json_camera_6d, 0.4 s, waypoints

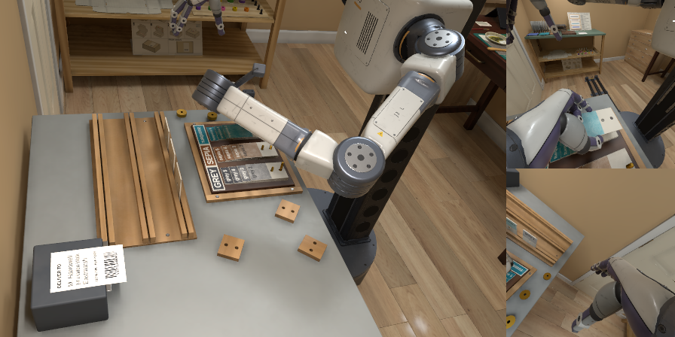R -137 -350 1153, -17 73 67, -94 8 -33, 96, tips 15 -12 123, 21 106 124, 4 106 125, -13 107 122, -28 104 102. L -15 -134 1141, 42 53 74, 28 70 -66, 33, tips 15 -13 124, 15 -78 126, 6 -44 66, -10 -41 59, -21 -40 54. Camera 731, 17 -73 -67
{"right": {"position": [-0.137, -0.350, 1.153], "rotation": [0.294, 0.683, -0.668, -0.941, 0.083, -0.329], "gripper": 0.096, "thumb": [0.015, -0.012, 0.123], "index": [0.021, 0.106, 0.124], "middle": [0.004, 0.106, 0.125], "ring": [-0.013, 0.107, 0.122], "little": [-0.028, 0.104, 0.102]}, "left": {"position": [-0.015, -0.134, 1.141], "rotation": [0.862, -0.486, -0.143, 0.283, 0.696, -0.660], "gripper": 0.033, "thumb": [0.015, -0.013, 0.124], "index": [0.015, -0.078, 0.126], "middle": [0.006, -0.044, 0.066], "ring": [-0.010, -0.041, 0.059], "little": [-0.021, -0.040, 0.054]}}

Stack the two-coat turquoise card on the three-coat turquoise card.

{"right": {"position": [-0.138, -0.350, 1.153], "rotation": [0.294, 0.683, -0.668, -0.941, 0.083, -0.329], "gripper": 0.096, "thumb": [0.015, -0.012, 0.123], "index": [0.021, 0.106, 0.124], "middle": [0.004, 0.106, 0.125], "ring": [-0.013, 0.107, 0.122], "little": [-0.028, 0.104, 0.102]}, "left": {"position": [-0.017, -0.125, 1.146], "rotation": [0.871, -0.473, -0.131, 0.287, 0.707, -0.646], "gripper": 0.018, "thumb": [0.015, -0.020, 0.123], "index": [0.015, -0.073, 0.125], "middle": [0.006, -0.044, 0.067], "ring": [-0.010, -0.041, 0.060], "little": [-0.021, -0.040, 0.054]}}
